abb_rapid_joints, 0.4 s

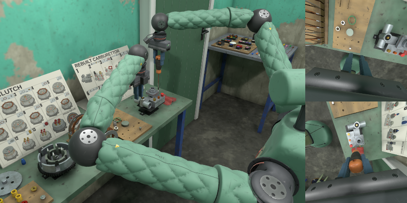R joints 139 33 -124 92 128 -87 135, 780 -176 1120, 0 0 -100, 100 1 0, 31. L joints 104 32 -82 101 -75 102 -109, 733 44 1027, 0 0 -100, 0 -100 0, 21. Torso joints 451. Base. Camera 49 835 1626, 52 -68 -52, -79 -61 2
T_ROB_R: MoveAbsJ [138.5,33.1,-123.9,92.1,128.3,-86.6,135.1], vmax, fine, tool0;
T_ROB_R: g_MoveTo 31.0;
T_ROB_L: MoveAbsJ [104.1,31.6,-81.7,100.7,-75.4,102.5,-108.6], vmax, fine, tool0;
T_ROB_L: g_MoveTo 20.8;
Set_torso [450.8];
Set_base [0.0,0.0,0.0];

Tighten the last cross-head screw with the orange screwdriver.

T_ROB_R: MoveAbsJ [132.5,36.1,-114.4,92.3,122.8,-91.5,86.3], vmax, fine, tool0;
T_ROB_R: g_MoveTo 0.0;
